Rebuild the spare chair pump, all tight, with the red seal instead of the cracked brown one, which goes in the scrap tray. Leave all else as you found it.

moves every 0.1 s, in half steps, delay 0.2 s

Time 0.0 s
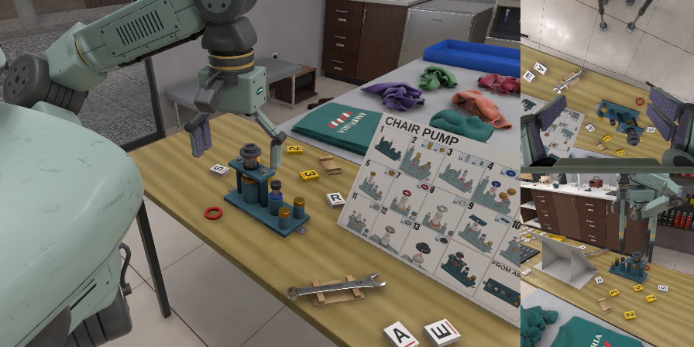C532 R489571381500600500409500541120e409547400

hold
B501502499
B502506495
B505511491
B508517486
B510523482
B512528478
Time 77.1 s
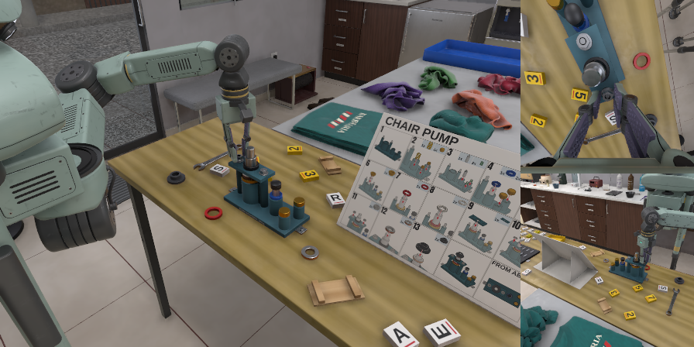C532 R483610458500600500408500461021e394569461

R500500500500612500500e502504502
R500500500500612500500e500494498
R500500500500610500500e504502501
R500500500502612500500
R500500500500598500491
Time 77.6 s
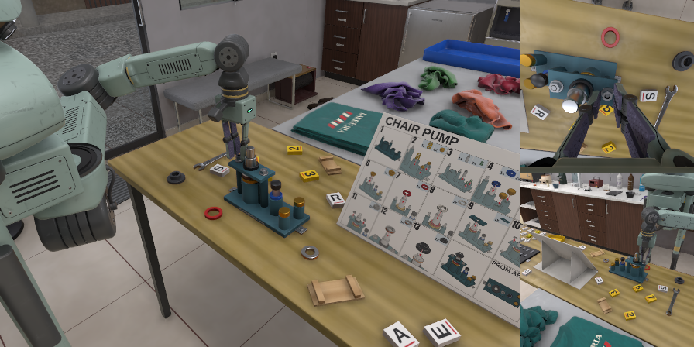C532 R483610457500600500426500567021e394569461

R500500500500524500500
R500500500500438500500
R500500500500396500500e489456484
R500500502500384500500
R498500502500384500500
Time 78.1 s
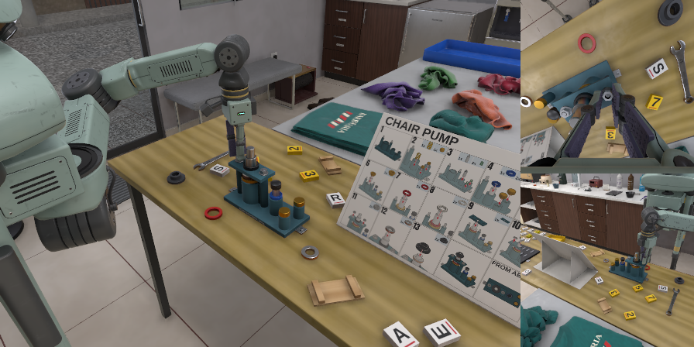C532 R483610457500600500458500591016e395572462

R498500500500390502500
R498500500500386502500e498476489
R500498500500386500500
R500498500500386500500e498498500
R500500500500390500500e500504502
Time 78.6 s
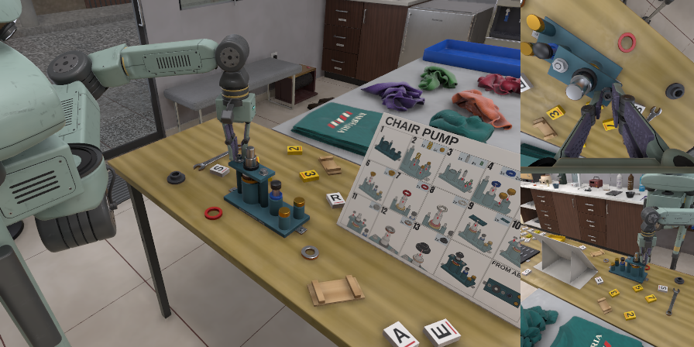C532 R483610458500600500401500510015e393561458

R500502500498388500500e501510504
R498500500500394500500
R500498498500432500500
R500500498500474500500
hold
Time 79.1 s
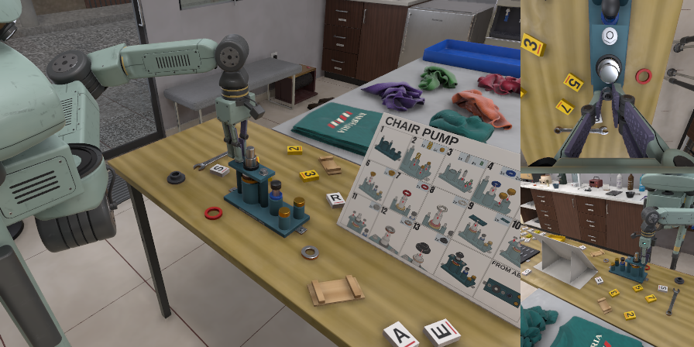C532 R483610458500600500438500421015e393560457

hold
R500500498500546500510
R500500498500592500506
R500502500500614500500
R500500502500614500500
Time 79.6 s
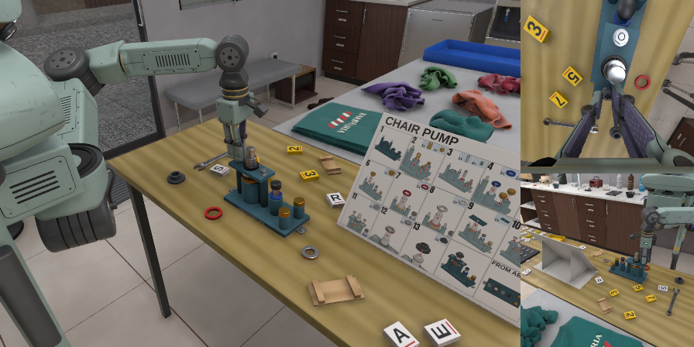C532 R483610458500600501439500420016e393560457

R500500500500614500500e508528512
R500500500500614500500e505512505
R500500500500614502500e502498500
R500500500500612500500e502500500
R500500500500612500500e498494498
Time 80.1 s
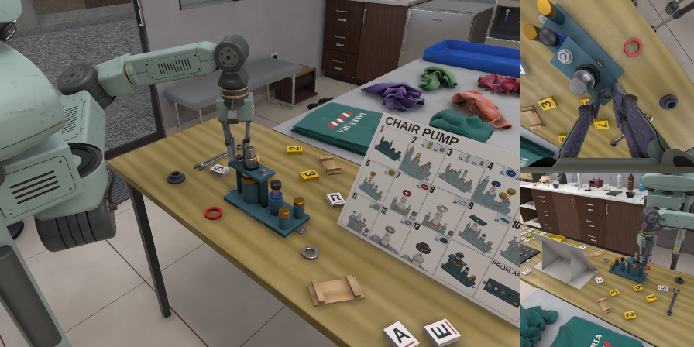C532 R483610458500600500401500512021e394569461

R500500500500614500500e500500500
R500500500500614500500
R500500500500596500491
R500500500500520500500
R500500500500440500500e492470488
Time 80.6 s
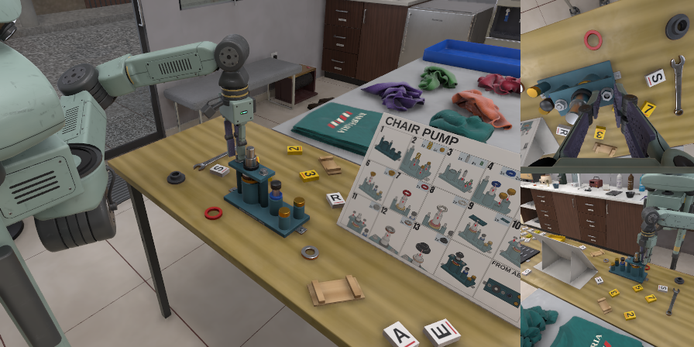C532 R483610458500600500459500591021e395571462

R500500500502394500500
R500500500502386500500
R500500500500388500500
R500500502498386500500
R498500500498388500500e496482491
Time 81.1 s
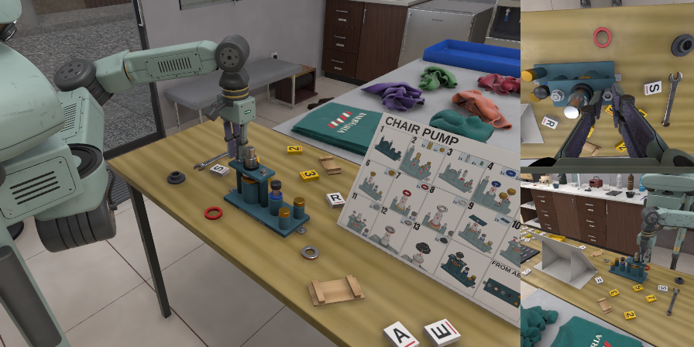C532 R483610457500600500425500566015e394565460

R498500500500386500500e500502502
R498500500500390500500e500504502
R500498500500386500500e502500500
R500498500500388500500e500496498
R500498498500396500500e502504502
